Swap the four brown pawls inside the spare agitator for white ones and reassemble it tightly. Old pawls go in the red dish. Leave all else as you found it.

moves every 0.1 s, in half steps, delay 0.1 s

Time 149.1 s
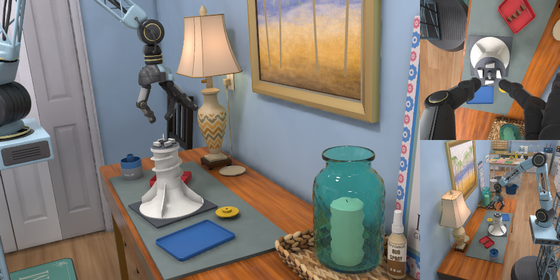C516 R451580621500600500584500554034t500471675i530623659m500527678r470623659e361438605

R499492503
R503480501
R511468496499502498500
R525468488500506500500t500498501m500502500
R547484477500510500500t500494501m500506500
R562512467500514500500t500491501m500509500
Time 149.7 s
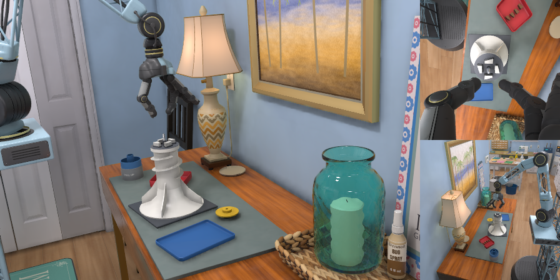C516 R454574620500600500585500552034t500470675i530622659m500528678r470623659e359437605

R572550459500518500500t500489500m500511500
R576580458498520501500t500488500m500511500e618552450
R573602461498522501500t500488500m500511500
R569614462499522498500t500488500m500511500
R566616466499520496500t500488500m500511500
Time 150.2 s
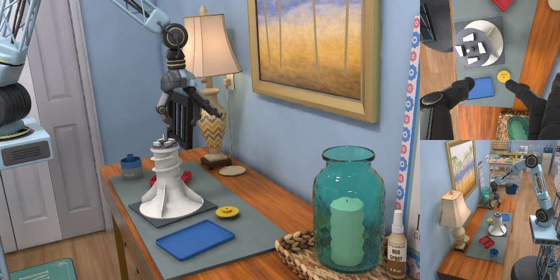C516 R472587609499600500593501538063t500456676i530622659m500543678r470623659e380446598

R564616466499520496500t500488500m500511500
R564616466499522498500
R565616464499522498500
R564618466499522496500
R560616468499520496500
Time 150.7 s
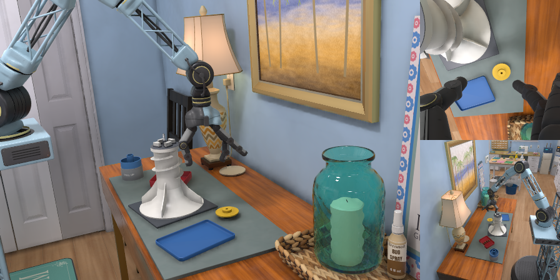C516 R490617599498600501598501519091t500442676i530622659m500556678r470623659e407465595

R548608475499518496500
R536594482499516498500
R520570492499512498500
R508546499499508496500
R501520502
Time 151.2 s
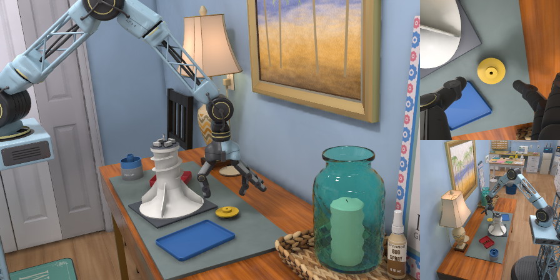C516 R502643592498600500600501503092t500441676i530622659m500557678r470623659e424484593

Re511526461
R499500503
R499502503500500500500
hold
R499512503
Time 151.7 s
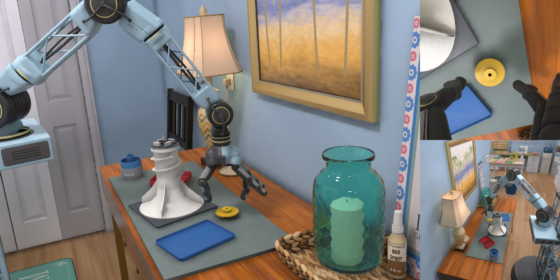C516 R502645592500600500600500502092t500441676i530622659m500557678r470623659e425486593

R499522503
R499540503
R499552503
R497550503
R499538503t500501500i500502498m500499500r500502498
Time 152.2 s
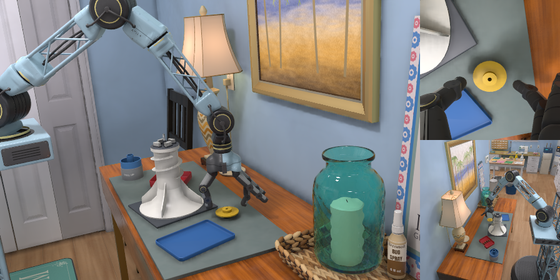C516 R502653592500600500600500502092t500441676i530622659m500557678r470623659e428491593

R499524503t500505500m500495500
R499514503t500508500m500492500
Rt500510500m500490500
R499504503t500510500m500489500
R499502503t500510500m500495500
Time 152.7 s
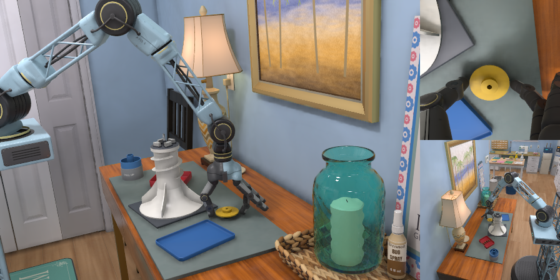C516 R502658592500600500600500502078t500448676i530621660m500549678r470622659e431495593

Rt500500499m500499500
Rt500502499i500502498m500493499r500501499
Rt500505499i500498501m500485498r500498502
Rt500509499i500494505m500483497r500494505
Rt500510499i500493505r500492506
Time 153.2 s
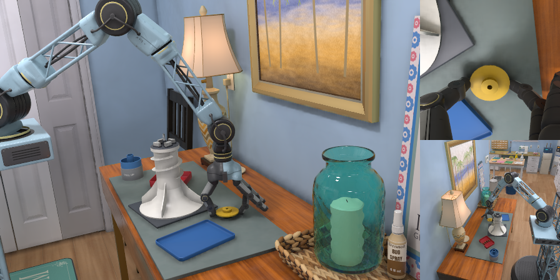C516 R502658592500600500600500502071t500451676i530619662m500545678r470621661e431495593

Rt500512499i500494504m500484498r500492506
Ri500496503m500485498r500494504
Ri500499500r500498501
hold
hold
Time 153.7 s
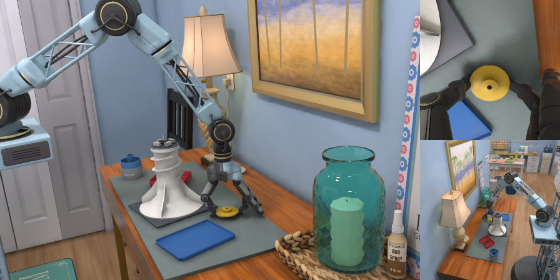C516 R502658592500600500600500502070t500451676i530607671m500545678r470607671e431495593

R496500501i500495503r500504497
Ri500492505
hold
hold
R499492503
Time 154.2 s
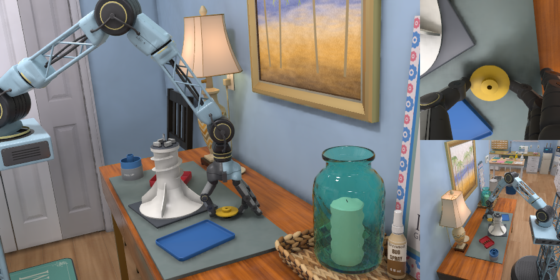C516 R502658592500600500600500502070t500452676i530602673m500545678r470602674e431494593

R499478503
R493456505
R488436509500498500500
R480414514500496500500
R471398518500496500500
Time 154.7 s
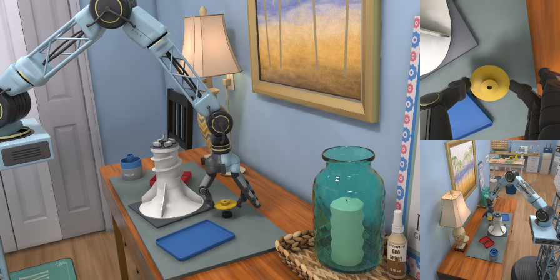C516 R501650593500600500600500502070t500452676i530600675m500545678r470602674e427488594

R460388524500494500500
R453384527499494503500
R451384528499494503500
R451384530501492502500
R451384530501492502500e430444476
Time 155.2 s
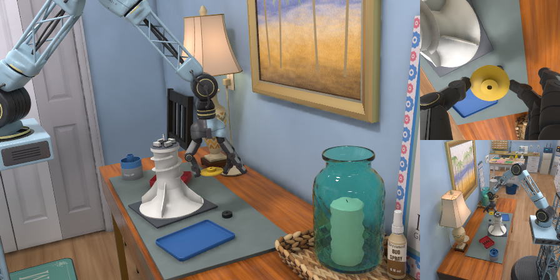C516 R491621598501600500600499507070t500452676i530600675m500545678r470602674e408466597

R451384528501492502500
R444396533499494503500
R434414539499494503500
R420440548501492502500
R409462553501492502500
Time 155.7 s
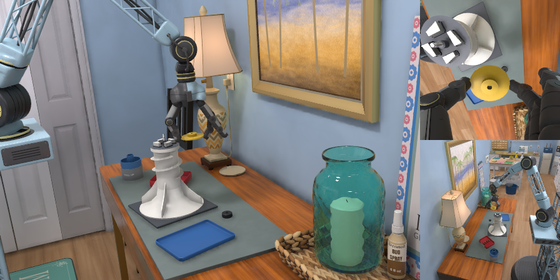C516 R476593606501600500599499514070t500452676i530600675m500545678r470602674e384448600

R406484552501494502500
R416500548499494503500
R437510537
R461516526
R481516512501500502500
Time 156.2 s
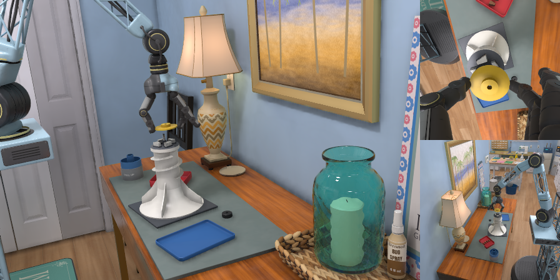C516 R455588618501600499598499520070t500452676i530600675m500545678r470602674e368440606

R495514504
R499512503501500502500
R500508504
R500504504
hold
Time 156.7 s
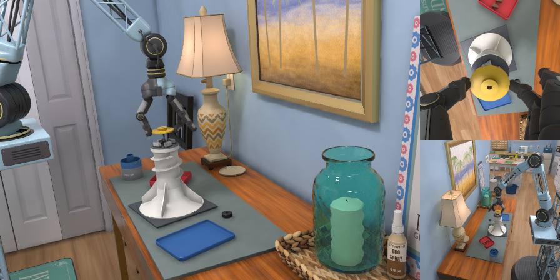C516 R453591619500600500598500520070t500452676i530600675m500545678r470602674e369441606

hold
R499506503
R499508503
R501512502
R501514504
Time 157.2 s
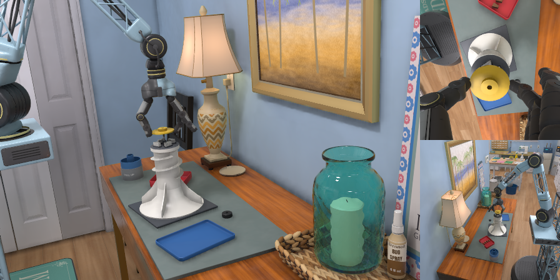C516 R453592619500600500598500520070t500452676i530600675m500545678r470602674e369441606

R500512504
R497510503
hold
hold
hold
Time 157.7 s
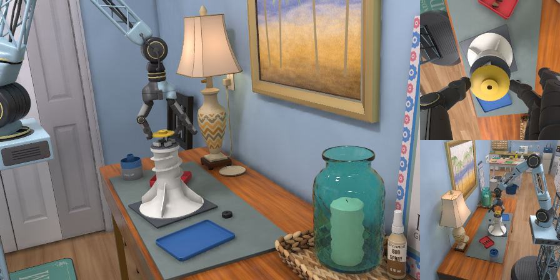C516 R453594619500600500598500520070t500452676i530600675m500545678r470602674e371442606

R500506504
R499512503
R499520503
R499524503
R499522503
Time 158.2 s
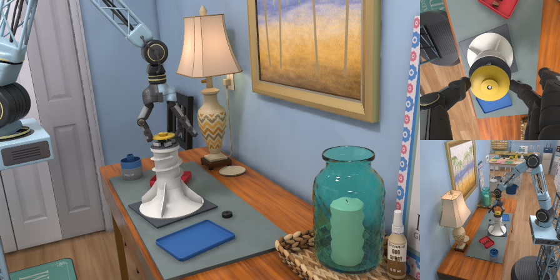C516 R453597619500600500598500520070t500452676i530600675m500545678r470602674e373442606

R499516503
hold
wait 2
Rt500505499m500492499r500503498
Rt500499500m500499500r500501500
Rm500501500
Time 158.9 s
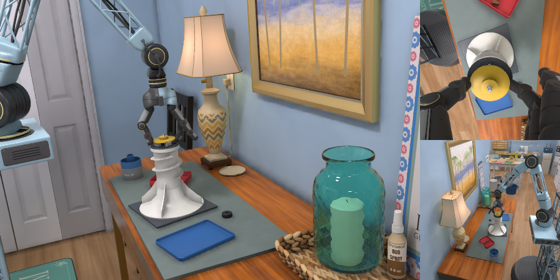C516 R453599619500600500598500520070t500452676i530600675m500545678r470602674e375443606

Rr500501499
Rt500499500
Ri500502499m500501500
Rt500495500i500506497m500505500r500506497
Rt500491500i500513492m500510500r500514491
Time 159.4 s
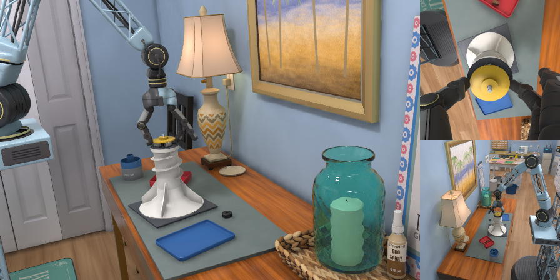C516 R453599619500600500598500520074t500450676i530600675m500547678r470602674e375443606

Rt500489500i500516489m500511500r500514490
Rt500489500i500511492m500510500r500510493
Rt500494500i500509493r500505496
Ri500508493r500506495
Ri500507494
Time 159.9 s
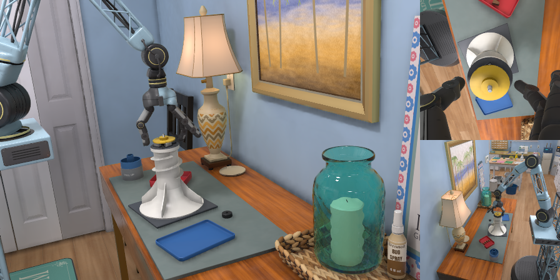C516 R453599619500600500598500520099t500437676i530617663m500560678r470615665e375443606

Rr500505496
Rr500505496
Ri500501499r500505496
Rr500505495
Rr500504496
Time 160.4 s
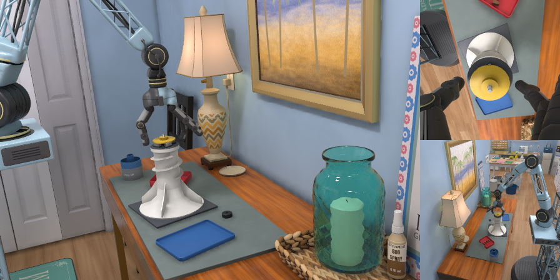C516 R453599619500600500598500520101t500437676i530624657m500561678r470620661e375443606

Rr500504496
Rr500503497
R499498503
R499488503
R504476500r500503497
R514464497r500503497
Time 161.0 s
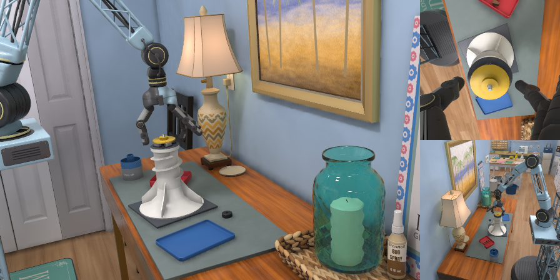C516 R453598619500600500598500520101t500437676i530625657m500561678r470619662e374443606

R535462484t500503500m500497500r500507494
R557468471500502500500t500507500m500494500e534516461
R578486459t500510500m500490500e561530453
R593508451500504500500t500510500m500489500r500503497
R593534451m500489500
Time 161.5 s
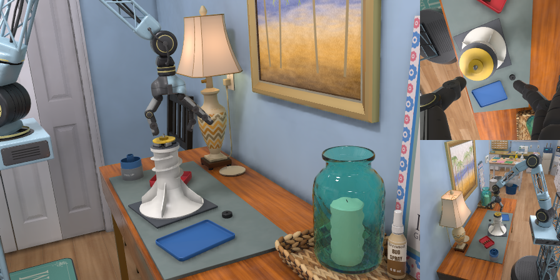C516 R464589613500600500598500519090t500442676i530625657m500556678r470624658e376444602

R583558459500504500500t500505500m500489500
R569582467499504498500t500506500m500489500
R560600472499504498500t500508500m500488500
R555612476499504498500t500511500m500495500
R553616475t500512500m500495500
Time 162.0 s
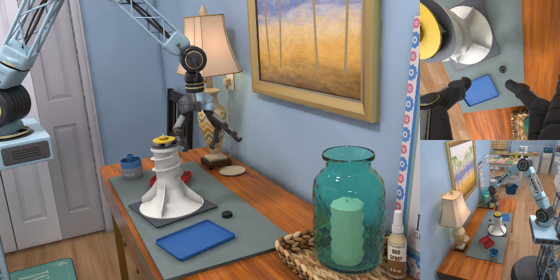C516 R485605601499600501599501515063t500452676i530625657m500539678r470625657e398457596

R550618474499504496500t500502499i500499501m500495499r500499501
R546616475t500504499i500496504m500489498r500495504
R540612482499504496500t500503500i500499500m500499500r500500501e580602458
R531602486t500503500m500499500e569596458
R520580490499502498500t500503500i500503497m500504501r500503498e555580464
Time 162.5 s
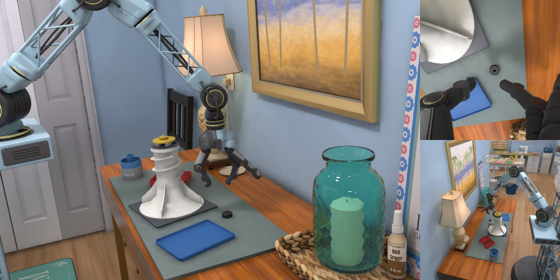C516 R499635594499600501599501512045t500461676i530622659m500529677r470622659e419478593

R510554498499502498500e537560468
R501532504i500505496
R498514505i500505496
Rm500501500
Ri500501499
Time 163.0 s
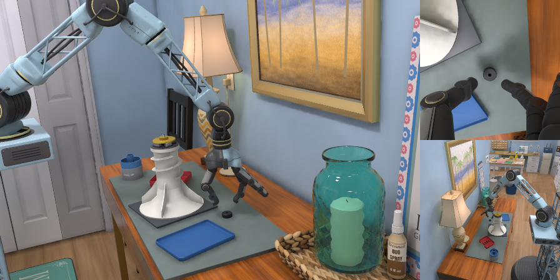C516 R502648592500600500599500510046t500464676i530624658m500533678r470625657e426487592

Ri500501499
R499506503
R499514503i500502498
R499528503
R498542501500498500500
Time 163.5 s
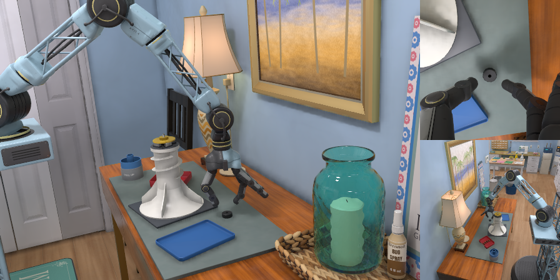C516 R502649592500600500599500510046t500464676i530623659m500533678r470625657e427488592

R498544501
R498538501
R499528503t500503500i500502498m500496500
R499518503t500507500m500493500
Rt500510500m500490500
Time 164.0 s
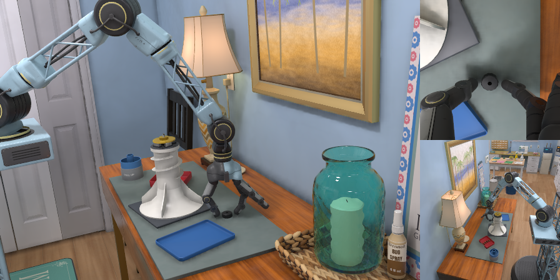C516 R502659592500600501599500511043t500465676i530622659m500532678r470625657e431495592

R497504503t500511500m500494500
Rt500503499i500502498m500493498r500499501
Rt500507497i500499501m500484495r500496504
Rt500512496i500495504m500477492r500492507
Rt500513496i500492506m500478493r500491507
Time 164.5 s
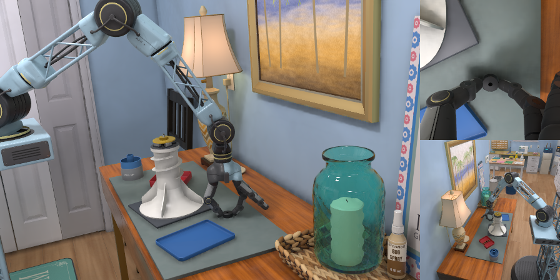C516 R502659592500600501599500511028t500474675i530621660m500525677r470624658e431495592

Ri500492506r500492507
Ri500492506r500492506
Ri500492505r500492505
R497498503i500494504r500492505
R497488503i500496502r500494504
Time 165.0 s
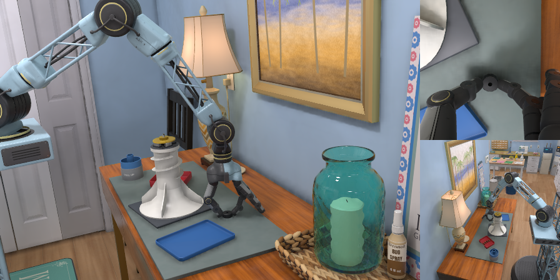C516 R502659592500600501599500511026t500475675i530608670m500524678r470609669e431495592

R497470503498494501500i500495503r500493504
R495446504498482501500
R490424506500462500500i500495502r500497502
R482408509500440500500i500497501r500497501
R479400512500420500500i500497501r500498501
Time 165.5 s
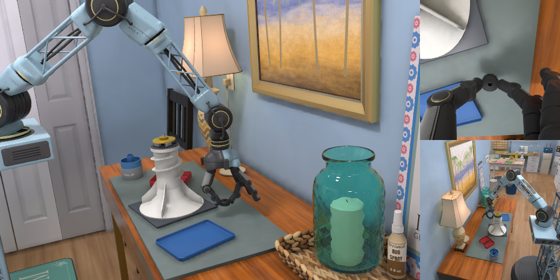C516 R500646593500600500595500530026t500474675i530600674m500524678r470602674e426487591

R476400516501408502500i500496502
R474402517501402502500i500495502r500498501e451470418
R474402517501402502500
R475404514501402502500
R476408516501404502500
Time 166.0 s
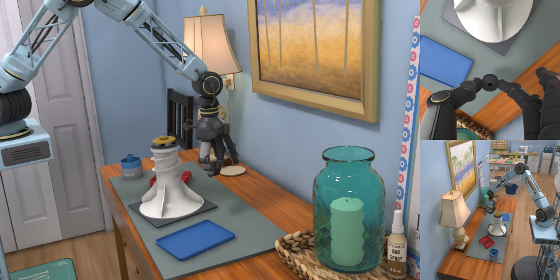C516 R494619596501600500540500592026t500474675i530595676m500524678r470598675e410472580

R474410517501406502500
R476410516501408502500
R476410516501408502500e463494437
R472416517501406502500e463498437
R462428523501404502500e464500441
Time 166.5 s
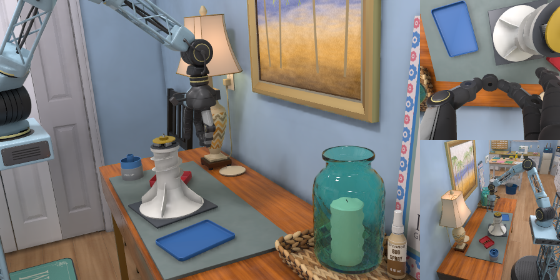C516 R487595600500600500457500590026t500474675i530594676m500524678r470598675e395462571

R453440529501404502500e465502443
R437458537501400502500e466502445
R423474545501396502500e467504442
R411490552501394502500e469508441
R406500556501392502500e473514437
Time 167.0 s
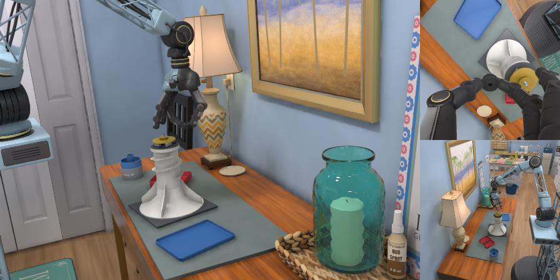C516 R472583608500600500402500520026t500474675i530594676m500524678r470598675e382456564

R413510551501398502500e483524434
R429514543501410502500e495532431
R451520530501434502500e510548425
R473524519501458502500e522560418
R488522509501480502500e526562423
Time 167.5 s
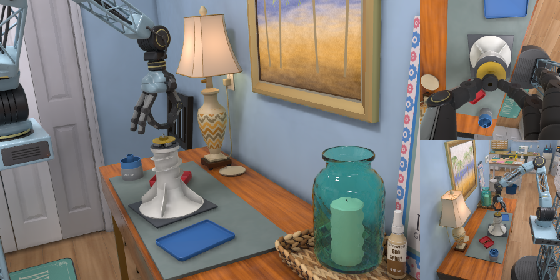C516 R453586618501600499416500445026t500474675i530594676m500524678r470598675e377458555

R495516504e520552436
R498510505501500502500e514544447
R498508505e509540451
Re505532457
hold
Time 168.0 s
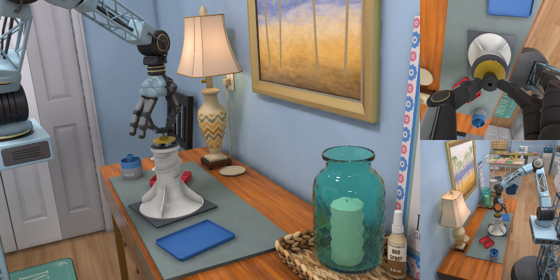C516 R453589619500600500420500440026t500474675i530594676m500524678r470598675e382466547

hold
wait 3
R499504503
R499506503
R500508504
R500510504
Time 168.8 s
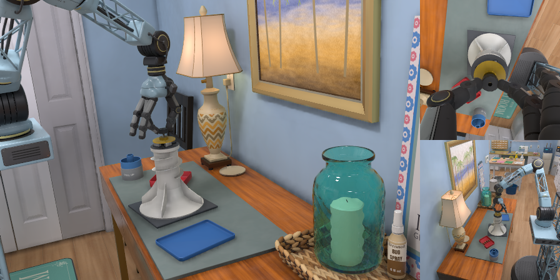C516 R453589619500600500420500441026t500474675i530594676m500524678r470598675e383467546

R498510505
R498510505
R499506503
hold
hold
